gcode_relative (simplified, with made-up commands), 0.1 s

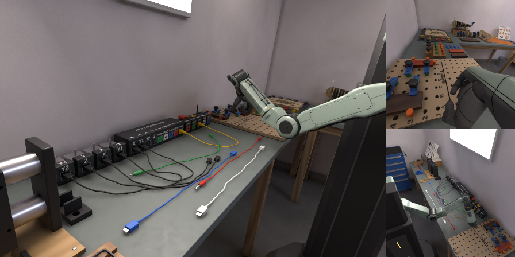R -236 -647 92, -15 -39 -91, -85 53 -9, 9, tips 22 37 128, 24 76 130, 8 52 90, -13 48 80. Base. Camera 1013 -156 425, -80 -50 -33, -56 82 9

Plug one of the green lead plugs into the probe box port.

G91 G1 X0.0 Y0.0 Z0.0 A0.0 B0.0 C0.0 S9.0
M100 (base) 3.5 0.0 0.0
